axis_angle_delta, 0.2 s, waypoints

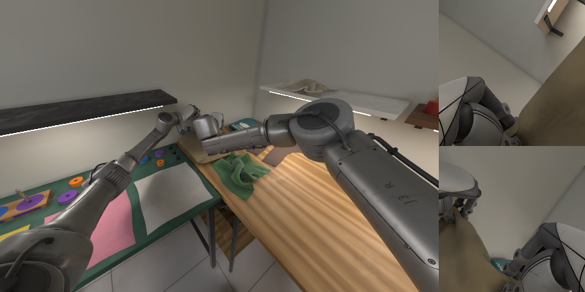R 788 216 158, 54 1 -84, 84 2 54, 3, tips 16 38 135, 27 57 137, 7 57 138, -11 54 132. L 909 364 157, 78 -8 -63, -54 43 -72, 3, tips 16 -38 135, 26 -57 137, 8 -58 138, -11 -54 132. Base. Head 15 33. Camera 143 26 497, 81 22 -55, 26 -97 0

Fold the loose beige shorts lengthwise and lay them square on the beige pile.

right position: -2.2 1.8 -2.3; rotation: -0.27 0.93 0.24 2.1; gripper: 0.0; thumb: 0.7 4.6 -2.5; index: -0.9 -3.0 -1.6; middle: -0.2 -1.9 -1.1; ring: 0.0 -0.2 -0.1
left position: -2.1 1.8 -2.4; rotation: 0.88 0.45 -0.15 8.0; gripper: 0.0; thumb: 0.7 -4.6 -2.5; index: -0.8 2.9 -1.5; middle: -0.4 2.0 -1.1; ring: 0.0 0.2 -0.1
base: 0.1 0.0 0.1
